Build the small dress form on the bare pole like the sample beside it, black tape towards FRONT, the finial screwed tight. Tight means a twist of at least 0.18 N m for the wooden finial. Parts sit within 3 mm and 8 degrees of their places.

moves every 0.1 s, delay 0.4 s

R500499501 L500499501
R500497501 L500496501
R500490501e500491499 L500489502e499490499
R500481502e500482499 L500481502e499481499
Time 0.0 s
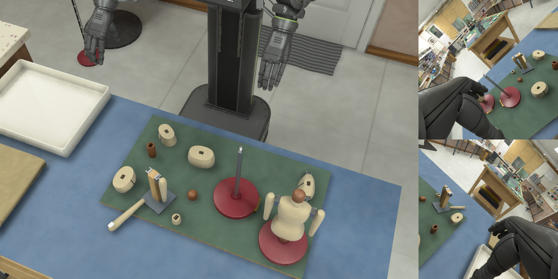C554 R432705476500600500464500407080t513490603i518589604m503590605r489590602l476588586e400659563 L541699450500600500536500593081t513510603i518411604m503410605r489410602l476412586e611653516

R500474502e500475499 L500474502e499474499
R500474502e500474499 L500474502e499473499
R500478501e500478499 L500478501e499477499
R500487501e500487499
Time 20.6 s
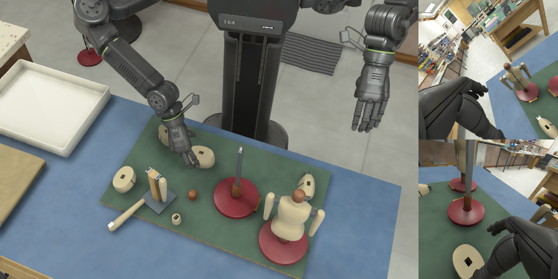C554 R491763432536591523507521403080t512491604i520587605m506588605r491535554l482534549e422685488 L588688409500600500519500598081t513510603i518411604m503410605r489410602l476412586e645642487

hold
hold
hold
hold
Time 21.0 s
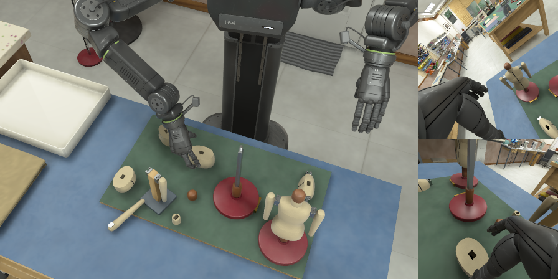C554 R492765433536590524507523403080t512490604i520586605m506588605r491534555l482533550e422686488 L588688409500600500519500598081t513510603i518411604m503410605r489410602l476412586e645642487

hold
R501499501
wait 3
R502506502t500506501i500499500m500497500
R505512504t500508501i500496500m500495500
R507518506i500497500m500495500
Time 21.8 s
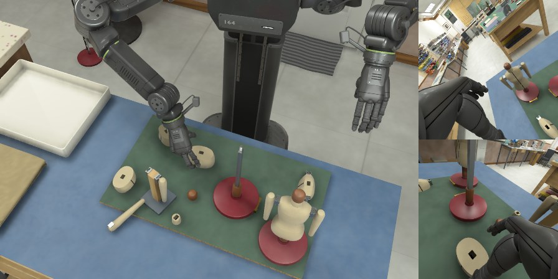C554 R492765433536590524507523403080t512491604i520586605m506588605r491534555l482532550e423686488 L588688409500600500519500598081t513510603i518411604m503410605r489410602l476412586e645642487

R508519506t500505500i500500499m500495500
R508519506t500504500i500503498m500495500
R507515505t500504500m500495500
R504509504499501500500t500505500i500508498m500495500
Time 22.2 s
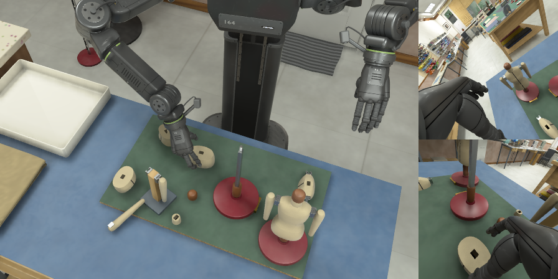C554 R494769434536590524507523403071t513498605i520580607m505584605r491534555l482532550e423689487 L588688409500600500519500598081t513510603i518411604m503410605r489410602l476412586e645642487

Rm500495500
Rt500504500m500495500
R500500501t500504500m500495500
Rt500501500m500499500
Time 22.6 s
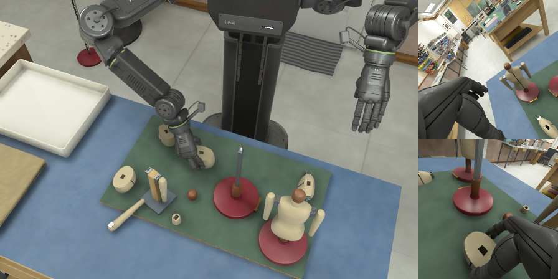C554 R496774435536590524507523403064t513503605i519581607m505577605r491534555l482532550e425693486 L588688409500600500519500598081t513510603i518411604m503410605r489410602l476412586e645642487

Rt500506500i500497501m500497500l501500499
Rt500514499i500494501m500494499r500500498l501500498
Rt501519498i500491502m500491498
Rr500500497l501500498
Rt500517498i500494501m500487498l501500498
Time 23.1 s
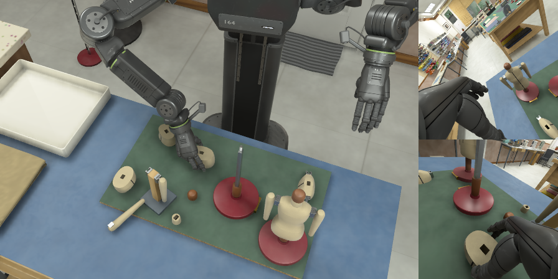C554 R496775435536590523506522403062t513505605i520587605m505574605r491534555l482532550e425694486 L588688409500600500519500598081t513510603i518411604m503410605r489410602l476412586e645642487

Ri500495500m500485498r500500498l501500498
R500498501t500517498r500500498l500500498
R500488501500502500500i500497500r500500498l500500498e499491500
R501474500500507500500
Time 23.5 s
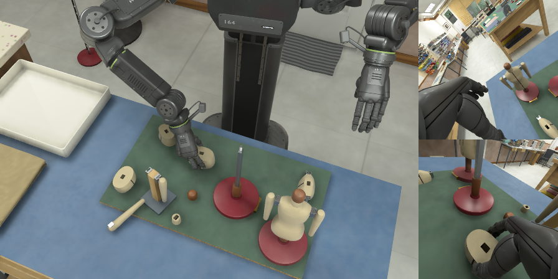C554 R496775435536590523506522403054t513509604i520579607m505575605r491534553l483532548e425694486 L588688409500600500519500598081t513510603i518411604m503410605r489410602l476412586e645642487

R503456496500515500500r500500498l500501498
R507442492500523500500
R510433487499528500500
R512431482499530500500r500501499l500501499e511470487
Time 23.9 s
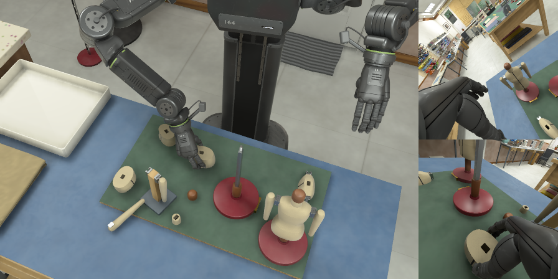C554 R496773435536590523505523403054t513509604i520577607m506574605r492533551l482533545e424693486 L588688409500600500519500598081t513510603i518411604m503410605r489410602l476412586e645642487

R510432475500529500500
R507433470500528500500
R500436464500527500500
R495440459500527500500r500501499l500501499e524464484
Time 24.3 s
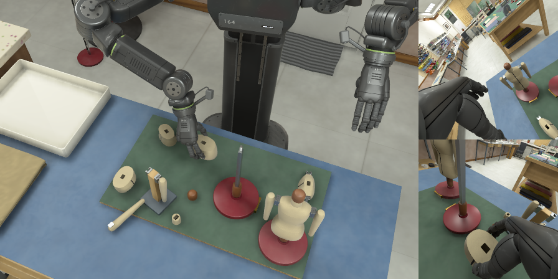C554 R499750430542590510474522406054t513509604i520577607m506574605r492534549l482534544e424684486 L588688409500600500519500598081t513510603i518411604m503410605r489410602l476412586e645642487

R491444455500528500500e532451485
R492446453499529500500e541442486
R503449459499532501500e554440485
R517453468499534501500t499517498r500501499e568444485
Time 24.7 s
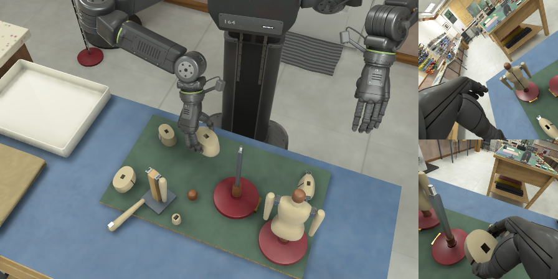C554 R500728417543590496444522420054t513509604i520577607m506574605r492534548l482535543e431672480 L588688409500600500519500598081t513510603i518411604m503410605r489410602l476412586e645642487

R537460484499535501500e581448487
R551468498499535501500e590456492
R556479508499535501500e589470495
R551490512499533501500e578488495
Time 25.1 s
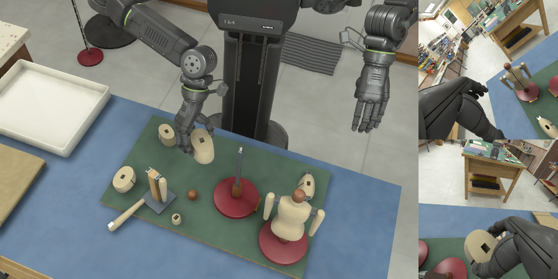C554 R500710402538590481419523446054t513509604i520577607m506574605r492535547l482535542e448652475 L588688409500600500519500598081t513510603i518411604m503410605r489410602l476412586e645642487

R535501510499526501500e556500495
R519509507499518501500e537505495
R506509504500510500500e519505497
hold
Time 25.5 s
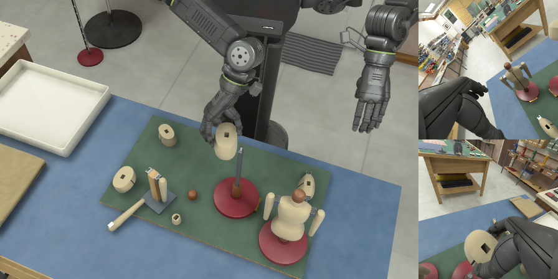C554 R518702402526591467404522484054t512509604i520577607m506574605r492536547l482535542e478640473 L588688409500600500519500598081t513510603i518411604m503410605r489410602l476412586e645642487

hold
Rt501517498
hold
hold
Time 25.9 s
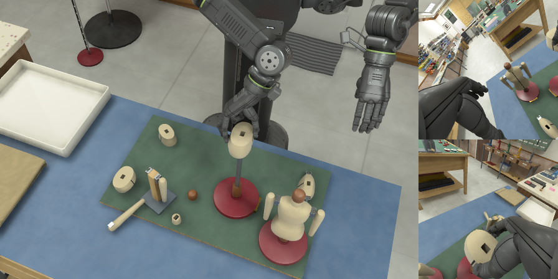C554 R523705403519591463402521500054t512509604i520577607m506574605r492536547l482535542e487641472 L588688409500600500519500598081t513510603i518411604m503410605r489410602l476412586e644641487

hold
hold
R498499502
hold
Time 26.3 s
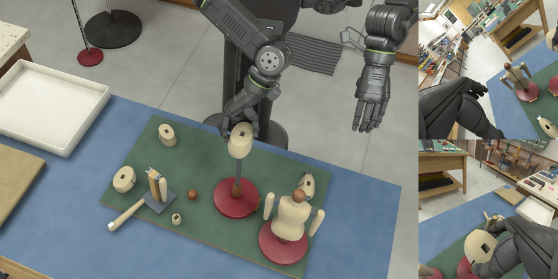C554 R523705403519591463402521500054t513509604i520577607m506574605r492536547l482535542e487641472 L588688409500600500519500598081t513510603i518411604m503410605r489410602l476412586e644642487

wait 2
R499501501
R499503501501501499500
R499505501502502499500
R499506501
R499506501
R499506501
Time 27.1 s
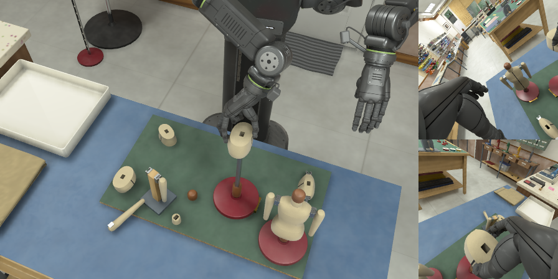C554 R523705403519591463402521501054t513509604i520577607m506574605r492536547l482535542e487641471 L588688409500600500519500598081t513510603i518411604m503410605r489410602l476412586e644642487

R499506502
R499506502
R499506502
R500506502e498507495
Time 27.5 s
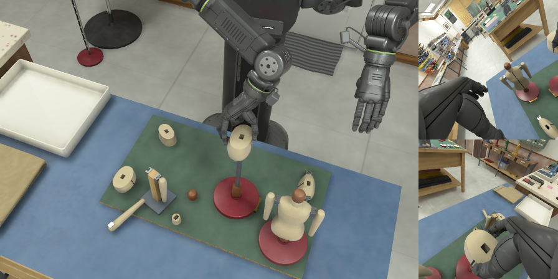C554 R523707403519591464402522503054t513509604i520577607m506574605r492536547l482535542e487642471 L588688409500600500519500598081t513510603i518411604m503410605r489410602l476412586e644642487

R500506502
R499505501
Rt502517498i499497500
hold
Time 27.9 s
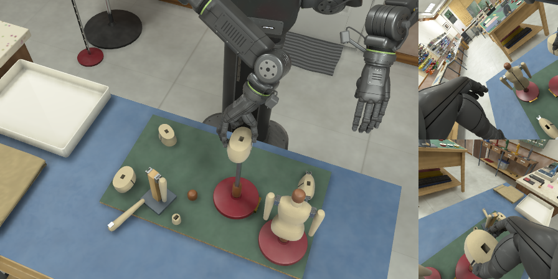C554 R523710403519591464402522503054t513509604i520577607m506574605r492536547l482535542e487644470 L588688409500600500519500598081t513510603i518411604m503410605r489410602l476412586e644642487

hold
R499511502e498510494
R499525502e495520489
R499542501e493532484
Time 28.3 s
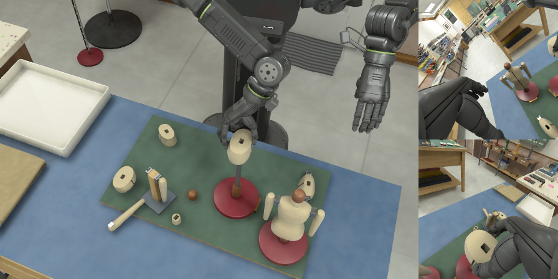C554 R523712403519591464402522503054t513509604i520577607m506574605r492536547l482535542e486645469 L588688409500600500519500598081t513510603i518411604m503410605r489410602l476412586e645642487

R499553501e493541481
R499560501t499518498m500487498e494547481
R499562501e495551483
R499561501e498551486
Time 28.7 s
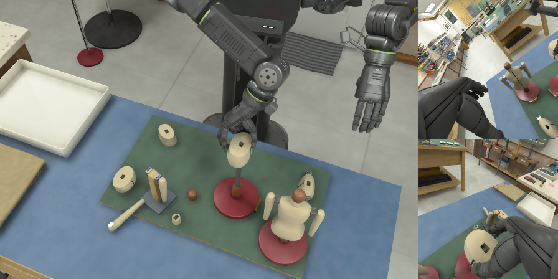C554 R523719403519591464402522502054t514509604i519577606m505574605r492536547l482535542e485650466 L588688409500600500519500598081t513510603i518411604m503410605r489410602l476412586e644642487

R499556502e497549490
R499544502e500540493
R499531502e501528496
R499516502e501516498
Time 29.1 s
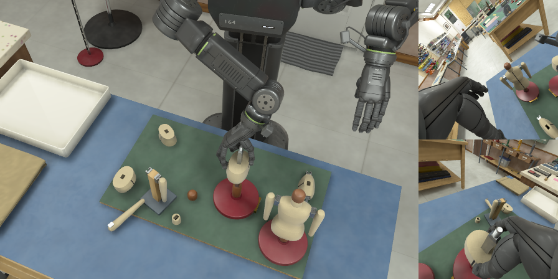C554 R523740403519591464402522503054t512509604i519577606m505574605r492536547l482535542e483667460 L588688409500600500519500598081t513510603i518411604m503410605r489410602l476412586e644642487

R499506502
hold
hold
hold
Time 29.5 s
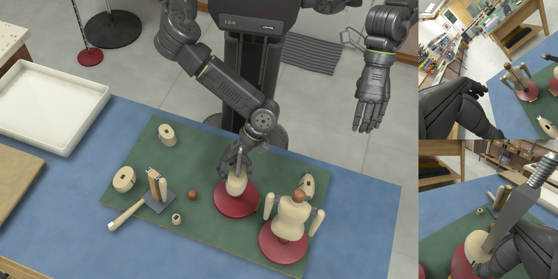C554 R523753403519591464402522503054t512509605i519577606m505574605r492536547l482535542e483678458 L588688409500600500519500598081t513510603i518411604m503410605r489410602l476412586e645642487

Lr500501500
Li501500500m501500500r500517501l501507503
Li502500500r501544490l503531505
Lm502500500r502552464l506551488
Lr502535457l505545464
Ll504521461
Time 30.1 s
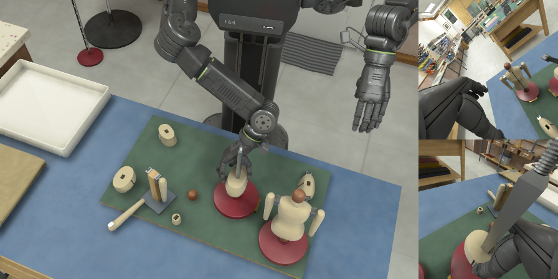C554 R523754403519591464402522503054t513509605i519577606m506574605r492536547l482535542e482678458 L588688409500600500519500598081t513510603i518411604m503410605r489410602l476412586e645642487

Ll500502477
Ll500499495
Lr500500496l500500498
hold
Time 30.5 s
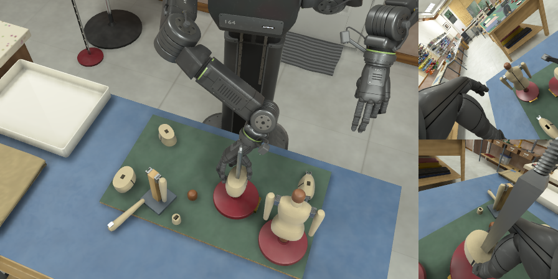C554 R523753403519591464402522503054t513509605i519577606m506574605r492536547l482535542e482678458 L588688409500600500519500598081t513510603i520411604m505410605r491466565l483468565e645642487

R499500501t500513499i500498501m499490499
R499500501500499500500t500504500i500499500m500496500
R499499502t500499500i500501500m500501500
R497492504500497500500t500499500
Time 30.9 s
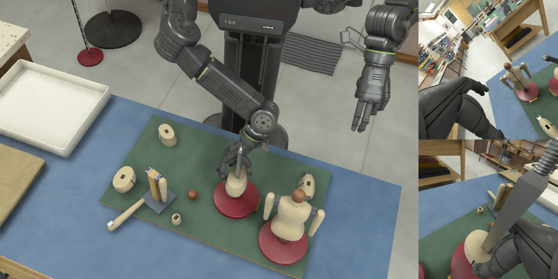C554 R523753403519591464402522503054t513509605i519577606m506574605r492536547l482535542e482678458 L588688409500600500519500598081t513511603i520411604m506410605r492467557l482467551e645642487

R492484506500495501500t500499500i500502500m500502500
R478476507500488502500t500499500i500503500m500503500e477469506
R462472508500481503500t500494500i500506499m500506500r500499501l500500501e464459511
R447474507500477503500t500491500i500507499m500505500l500499503e450459517
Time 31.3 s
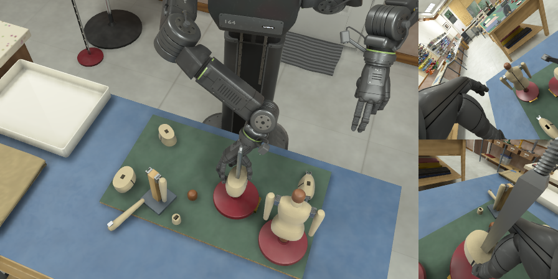C554 R523754403519591464402522502056t513507605i519578607m505575605r492536547l482535542e482678458 L588688409500600500519500598081t513511603i520411604m506410605r492467556l482467550e644642487

R436478507501476503500r500499505l501498505
R431483507501477504500i500501500r500499504l500499503
R430485508500477504500i500499500m500501500l501498503e432488532
R430486512499478504500i500498500r500499504l501499502e430496538
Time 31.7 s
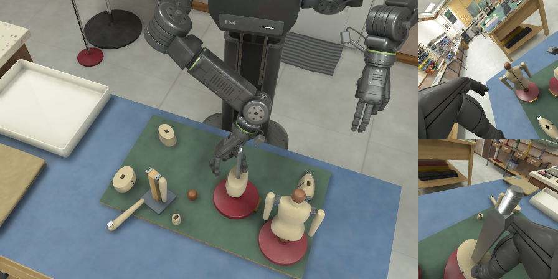C554 R515746405523592467403519486066t513503605i519583606m505579605r492535547l481535543e470665462 L588688409500600500519500598081t513511603i520411604m506410605r492467556l482467550e644642487

R431486517499478503500i500497500l501499502e426508546
R433487523499478503500r500501503e425518555
R435487528499478503500r500500501l500500501e429527563
R437487534498478503500r500500501e437525572
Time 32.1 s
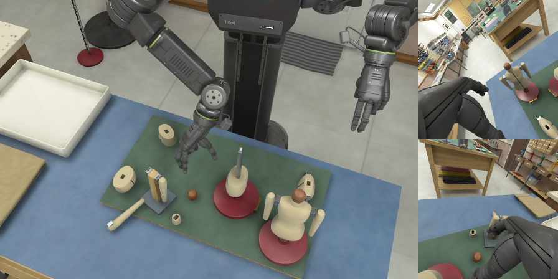C554 R491740407527593475410515459073t513497605i519584606m505582605r492534551l482533547e446659472 L588688409500600500519500598081t513511603i520411604m506410605r492467556l482467550e645642487

R440487540498479503500e446527579
R444487545498479503500l500500501e457528582
R448487549498478503500
R452487553498477503500
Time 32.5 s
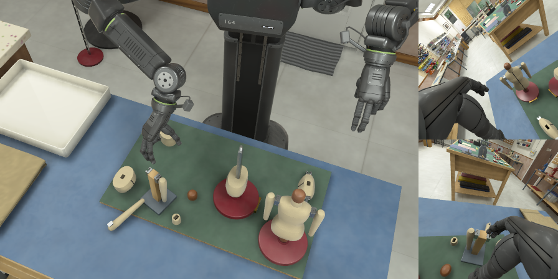C554 R471736414529594480422512439072t513497605i519582606m505582605r492534555l482532549e427664487 L588688409500600500519500598081t513511603i520411604m506410605r492467556l482467550e645642487

R455488554497477503500
R460489553497475503500
R466490549497475502500
R476492536497477502500
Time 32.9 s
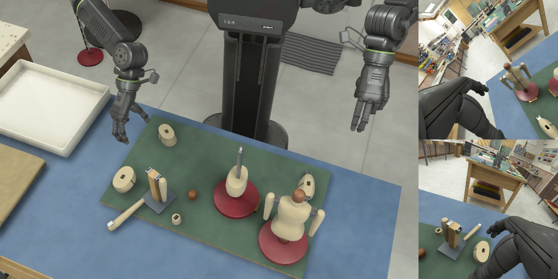C554 R451731429530594486440507420072t513497605i519582606m505582605r492534555l482532550e410673516 L588688409500600500519500598081t513511603i520411604m506410605r492467556l482467550e645642487

R486495521498482501500
R494498509499489501500
R498499503
hold
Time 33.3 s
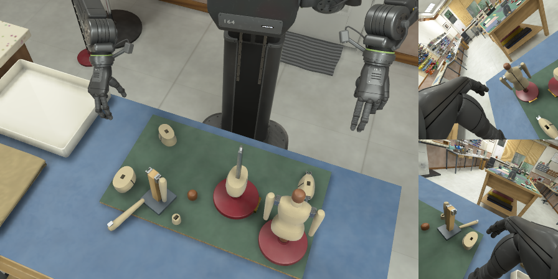C554 R436727447530595491466502406072t513497605i519582606m505582605r492534555l482532550e407686545 L588688409500600500519500598081t513511603i520411604m506410605r492467556l482467550e645642487

R500499502
hold
hold
L503499501500499501500
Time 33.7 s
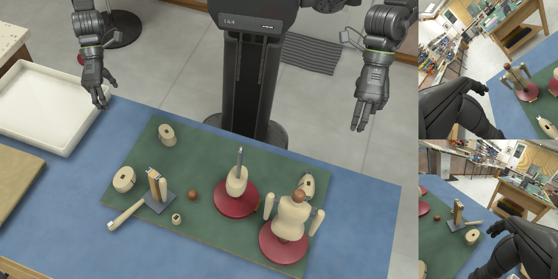C554 R432726452530595494481500402072t513497605i519582606m505582605r492534555l482532550e409690552 L588688409500600500519500598081t513511603i520411604m506410605r492467556l482467550e644642487

L510498500500498502500
L521497499499496504500
L532497499499494507500e518519513
L541499499500492510500e523527517
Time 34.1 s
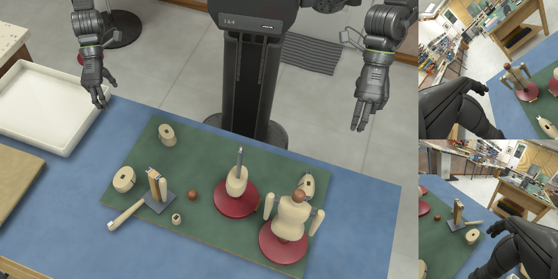C554 R432726452530595494481500402072t513497605i519582606m505582605r492534555l482532550e409690552 L588688409500600500519500598081t513511603i520411604m506410605r492467556l482467550e645642487

L546503499500491514500e526536519
L546510500501492517500e527548517
L541519499502494520500e526559514
L530529498503497522500e521570506
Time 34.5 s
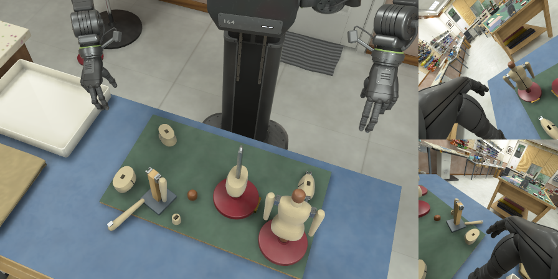C554 R432726452531595494481500402072t513497605i519582606m505582605r492534555l482532550e409690552 L593687408495600499515501599081t513511603i520411604m506410605r492467556l482467550e648646490

L512537494504501524500e514576495
L487541488505505527500e503580482
L457540482505508529500e489580467
L426534478505512529500e474576451
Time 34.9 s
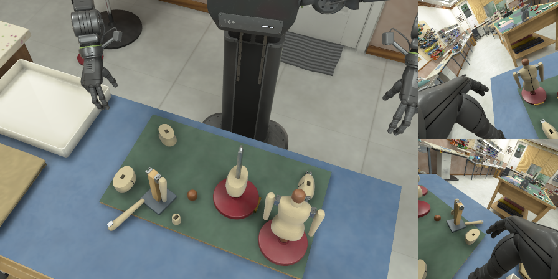C554 R432726452531595494481500402072t513497605i519582606m505582605r492534555l482532550e409690552 L608690408476597499505502600081t513511603i520411604m506410605r492467556l482467550e658661496

L397522479504517527500e459566439
L373507485503523523500e444549428
L355491498501528517500e431530423
L345477514499531511500e421510423
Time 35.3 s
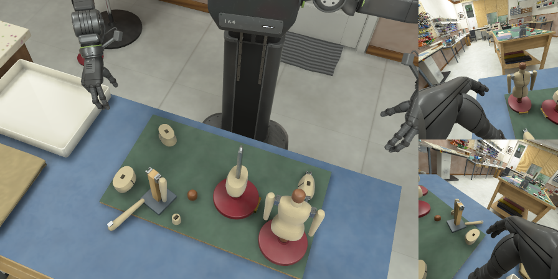C554 R432726452530595494481500402072t513497605i519582606m505582605r492534555l482532550e409690552 L606703404446584506508499600081t513511603i520411604m506410605r492467556l482467550e660689491

L344468532496532505500e414491428
L350464549492532499500e411475438
L362467563489531495500e412461450
L379473572486529491500e415451463
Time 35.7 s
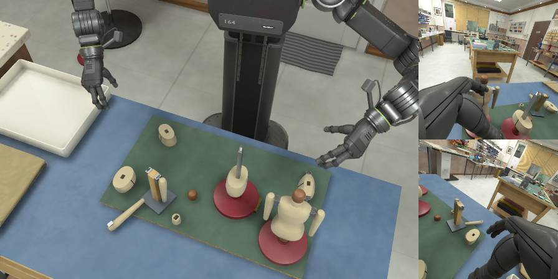C554 R432726452530595494481500402072t513497605i519582606m505582605r492534555l482532550e409690552 L558707399429564529538500592081t513511603i520411604m506410605r492467556l482467550e635709461

L398482575484526488500e421447476
L417491572483522486500e427448487
L435498565483518486500e437451497
L451504555484514487500e447456503
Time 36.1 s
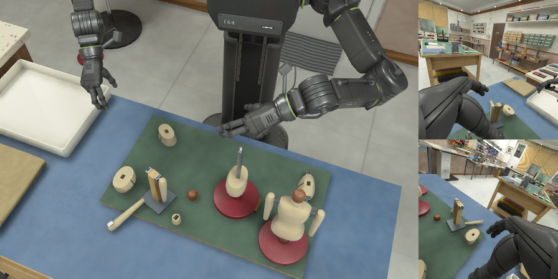C554 R432726452530595494481500402072t513497605i519582606m505582605r492534555l482532550e409690552 L513697413443567548567505574081t513511603i520411604m506410605r492467556l482467550e612702444

L464507544486511489500e457466506
Re500498499 L476506533489508492500e467473507
L486506522492505495500e477481506
L493503513496503497500
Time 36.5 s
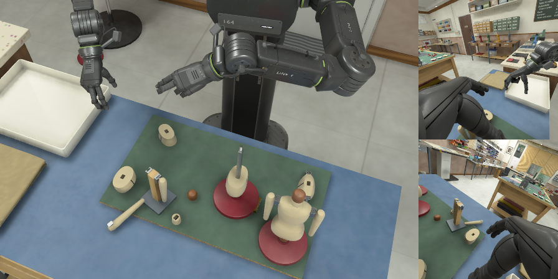C554 R432726452530595494481500402072t513497605i519582606m505582605r492534555l482532550e409691552 L479694440472585545588504548081t513511603i520411604m506410605r492467556l482467550e581680439

hold
hold
hold
hold
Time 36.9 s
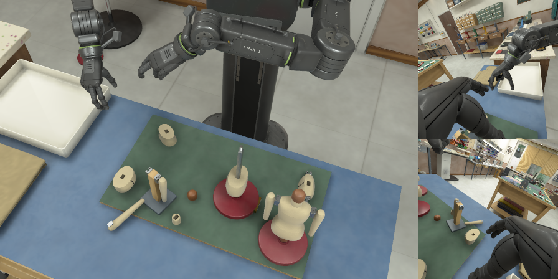C554 R432726452531595494481500402072t513497605i519582606m505582605r492534555l482532550e409690552 L470696451485592535592500539081t513511603i520411604m506410605r492467556l482467550e572672441

hold
L502499501
L503499501
hold
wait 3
